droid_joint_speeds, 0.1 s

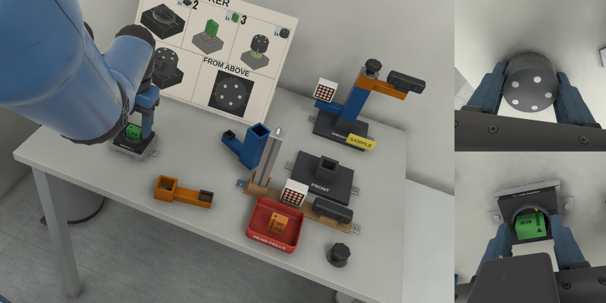R joints -24 29 50 0 -79 -163, 549 -3 861, 0 0 -100, -12 99 0, 50. L joints -8 22 53 0 -75 159, 545 147 818, 0 0 -100, -49 -87 0, 58. Torso joints 815. Base. Camera -24 -408 1529, 67 20 -71, 44 -88 17

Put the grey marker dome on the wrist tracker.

[0.23, -0.46, 1.03, 0.06, -0.50, 0.03, 0.47, -0.03, -0.16, 0.58, -0.01, -0.42, 0.03, 0.48, 0.000, 0.000, 0.000, 0.00]
